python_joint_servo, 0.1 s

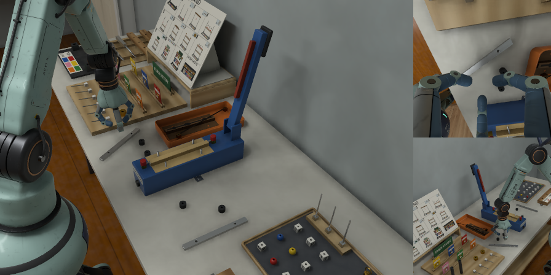R joints -46 25 120 -20 33 102, 277 284 83, 4 -8 -100, 78 -62 8, 39, tips 0 -27 133, 24 14 132, -24 14 132. Torso joints 268. Base. Camera 13 -769 863, 39 68 -62, 87 -49 0
arm.servo_j([-0.808, 0.429, 2.100, -0.349, 0.573, 1.772])
arm.gripper.move(0.039)
arm.move_thumb(0.000, -0.027, 0.133)
arm.move_index(0.024, 0.014, 0.132)
arm.move_middle(-0.024, 0.014, 0.132)
torso.move(0.268)
base.move(0.000, 0.000, 0.000)

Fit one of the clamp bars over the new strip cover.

arm.servo_j([-0.817, 0.536, 2.099, -0.449, 0.476, 2.196])
arm.move_thumb(0.000, -0.028, 0.133)
